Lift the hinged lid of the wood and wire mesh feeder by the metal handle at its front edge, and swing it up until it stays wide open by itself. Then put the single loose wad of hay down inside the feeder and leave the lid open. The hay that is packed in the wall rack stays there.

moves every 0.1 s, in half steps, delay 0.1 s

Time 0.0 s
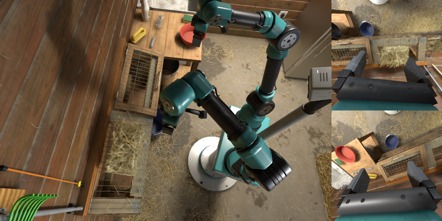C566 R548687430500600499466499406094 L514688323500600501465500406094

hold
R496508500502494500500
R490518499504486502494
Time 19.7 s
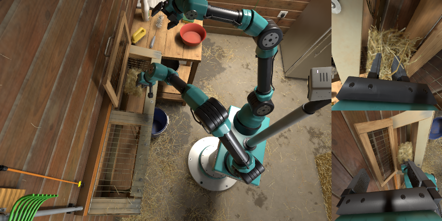C566 R502687456435575507575566492094 L471770411446584508416446494027

L488534499488494499500
L488528499486498501500
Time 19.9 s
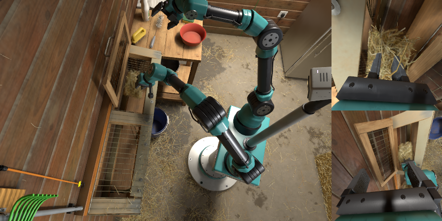C566 R502687456435575507575566492094 L470774410446584502416446492027

L490524499484502503500
L492518498486504503500
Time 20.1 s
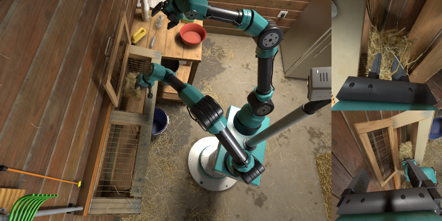C566 R502687456435575507575566492094 L468777410446584497416446494027

L494516500486506501500
L494512498488508501500
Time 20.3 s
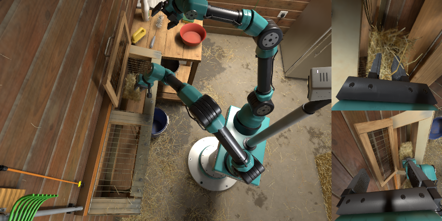C566 R502687456435575507575566492094 L468779410445583494416445498027

L496512500488510501500
L498510500488510499490
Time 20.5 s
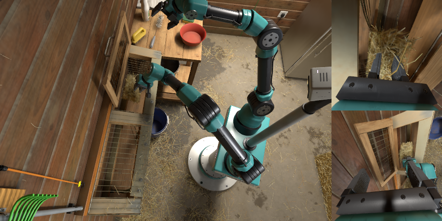C566 R502687456435575507575566492094 L467780410445583491417445503027

L498508502488512499500
L498506500488514499500
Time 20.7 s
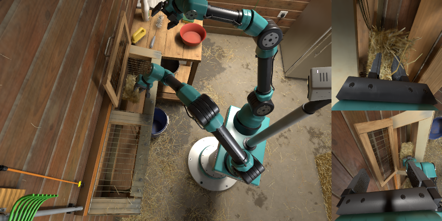C566 R502687456435575507575566492094 L467782410445582489417445510027

L498508498486516497500
L496508500484520497500
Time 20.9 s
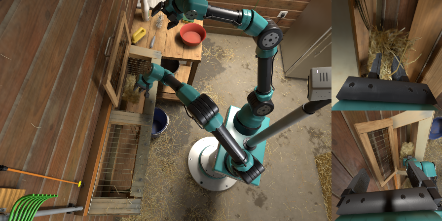C566 R502687456435575507575566492094 L466783410444582488417446517026

L496508500482522497500
L498508500482524497500
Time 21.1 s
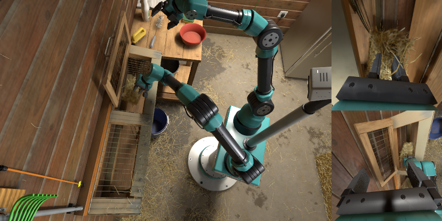C566 R502687456435575507575566492094 L466784410444582487418449526026

L498508500484524497500
L496506502484522495500
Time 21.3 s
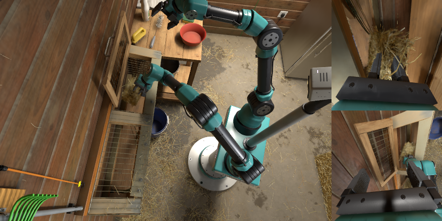C566 R502687456435575507575566492094 L466785410444582486421452537026

L496504502484524495500
L498504500484524495500
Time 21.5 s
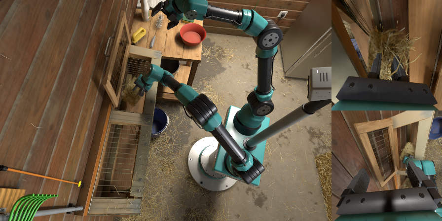C566 R502687456435575507575566492094 L465785410444582486423455544026

L496504500484524497500
L496506502484524497500
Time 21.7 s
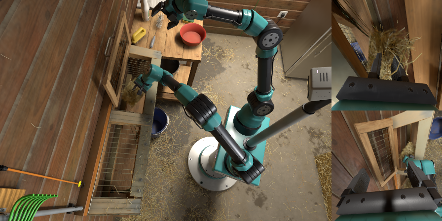C566 R502687456435575507575566492094 L465786410445582486426459554026

L496504502484524497500
L496504500484524497500
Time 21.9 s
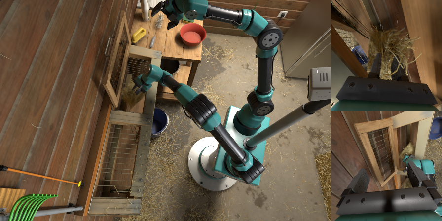C566 R502687456435575507575566492094 L464787410445582486433465565026

L496506500484524497500
L496506502484524497500
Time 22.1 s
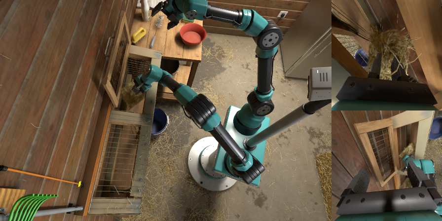C566 R502687456435575507575566492094 L464787410444582486439470573026

L494506502484524499500
L494506500484524499500
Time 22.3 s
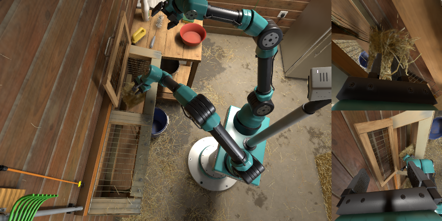C566 R502687456435575507575566492094 L463788410444582487446476580026

L496506500484524497500
L496506500484524497500
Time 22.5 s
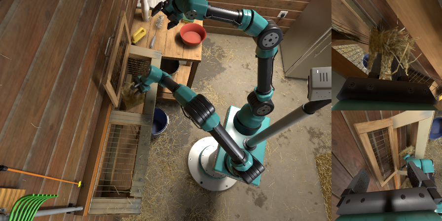C566 R502687456435575507575566492094 L463789410443581487453481586026

L494506500484524499500
L494506502484524499500
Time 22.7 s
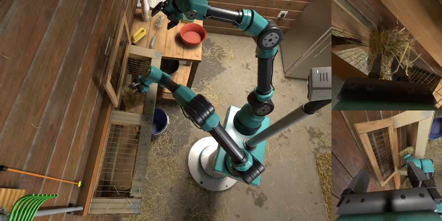C566 R502687456435575507575566492094 L462789410443581487461487591026

L496504502484524497500
L496504500482526495500
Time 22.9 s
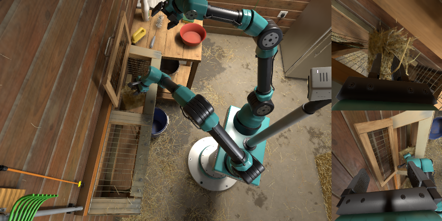C566 R502687456435575507575566492094 L461790410442580487469493595026

L496504500484526495500
L496504500484526497500
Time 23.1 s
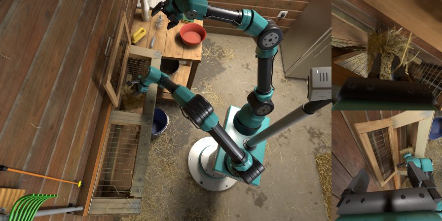C566 R502687456435575507575566492094 L461790411442581487478500597026

L498504500484526497500
L500504500486524497500
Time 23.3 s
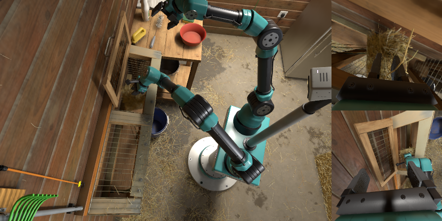C566 R502687456435575507575566492094 L460791411442581488487506599026

L500504500488518497500
L502500502494510498500
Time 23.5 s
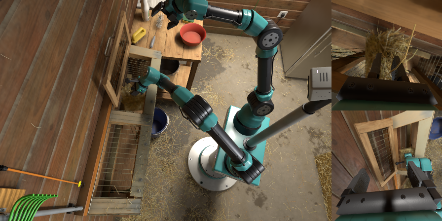C566 R502687456435575507575566492094 L459791410442580488495511599028

L502502504498504500491
L502500502500502500491
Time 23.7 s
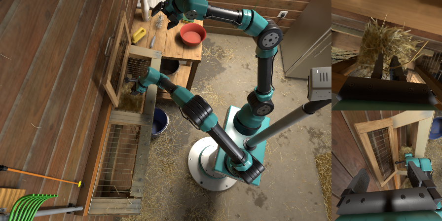C566 R502687456435575507575566492094 L459791410442581488500514599018

L498500500500500500483
hold
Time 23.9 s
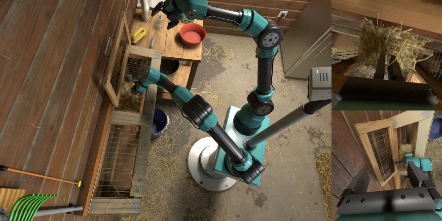C566 R502687456435575507575566492094 L460791411442581488500514599008

L500500500
L500500500500500500540
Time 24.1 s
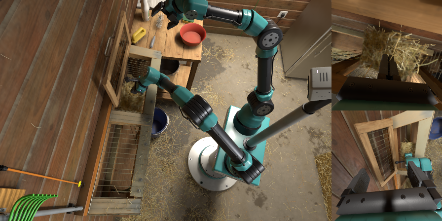C566 R502688456435575507575566492094 L460792411442581488500515599002

L500502500500500500540
L500500500500500500540
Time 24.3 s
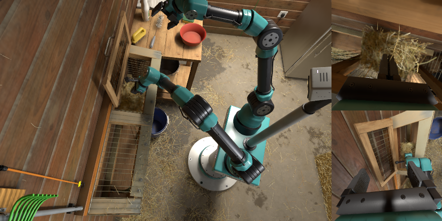C566 R502687456435575507575566492094 L460792411442581488500515599004

L500500500500500500540
L500500500500500500540
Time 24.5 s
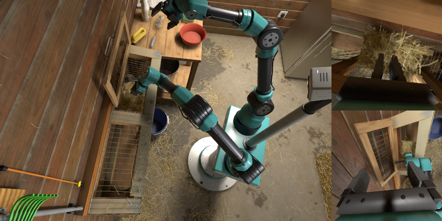C566 R502687456435575507575566492094 L460792411442581488500515599022

L500500500500500500540
L500500500500500500540
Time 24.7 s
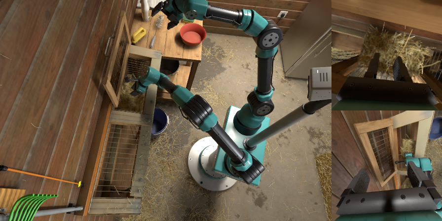C566 R502687456435575507575566492094 L460792411442581488500515599040

hold
hold
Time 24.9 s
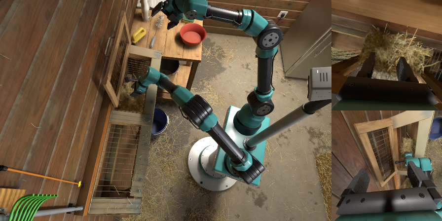C566 R502687456435575507575566492094 L460792411442581488500515599058

hold
hold
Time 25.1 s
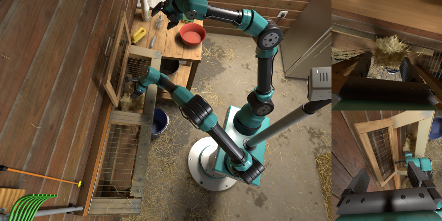C566 R502687456435575507575566492094 L460792411442581488500515599076

hold
L500498500
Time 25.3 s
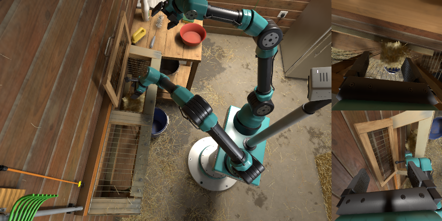C566 R502687456435575507575566492094 L460792411442581488500515599080

L512484503
L526466505
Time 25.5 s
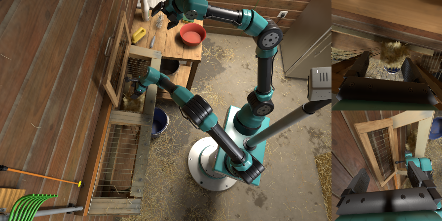C566 R502687456435575507575566492094 L460791411442581488500515599080

L536450506
L540440506
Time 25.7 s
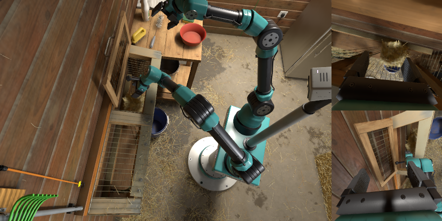C566 R502687456435575507575566492094 L462788411442581488500515599080

L546434510
L548436509
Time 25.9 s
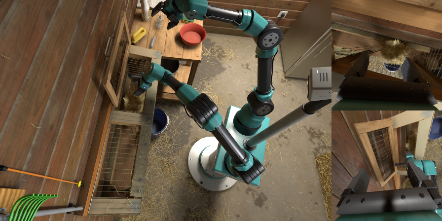C566 R502687456435575507575566492094 L465783412442581488500514599080

L548436507
L548438505500500500504
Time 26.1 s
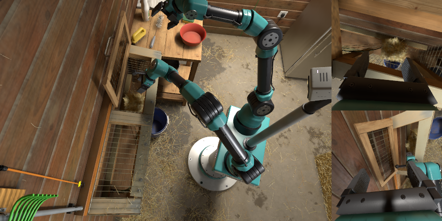C566 R502687456435575507575566492094 L472774413442581488500514599080

L554436501
L560430497500500500505
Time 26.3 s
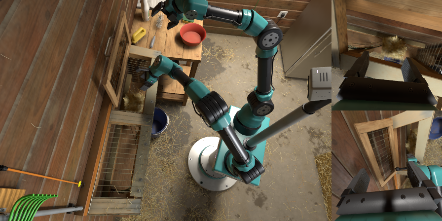C566 R502687456435575507575566492094 L476769414442581488500514599080

L562430493
L565432489500500500504
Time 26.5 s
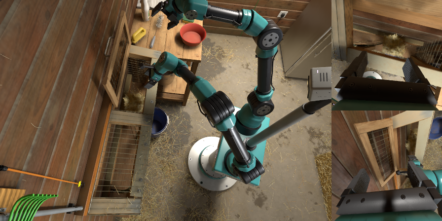C566 R502687456435575507575566492094 L484760413442581489500514599088

L567432488
L565434487
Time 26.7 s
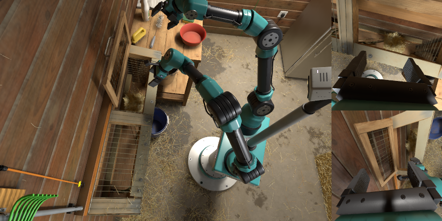C566 R502687456435575507575566492094 L491752412442580489500514599092

L553444491
L540458494
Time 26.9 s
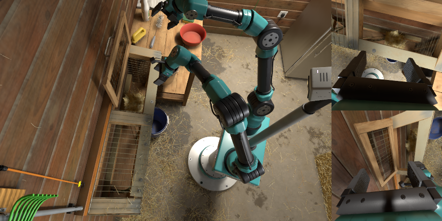C566 R502687456435575507575566492094 L498745411442580489500514599092

L522478497
hold
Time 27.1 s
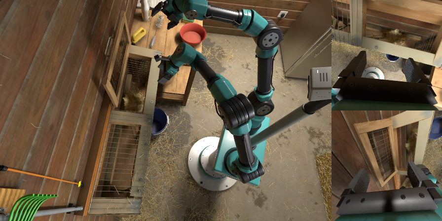C566 R502687456435575507575566492094 L503740410442580489500514599092

hold
L500500500
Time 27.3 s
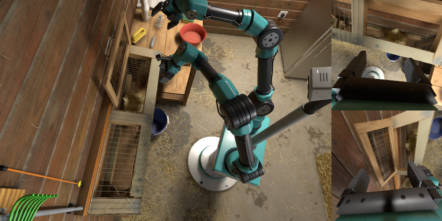C566 R502688456435575507575566492094 L504739410442580489500514599092

hold
hold
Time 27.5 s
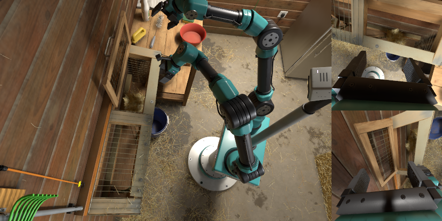C566 R502687456435575507575566492094 L504739410442581489500514599092

hold
hold
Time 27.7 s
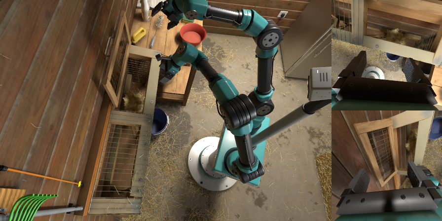C566 R502687456435575507575566492094 L504739410442581489500514599092

hold
hold
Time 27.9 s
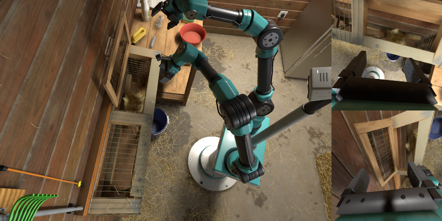C566 R502687456435575507575566492094 L504739410442581489500514599092

done
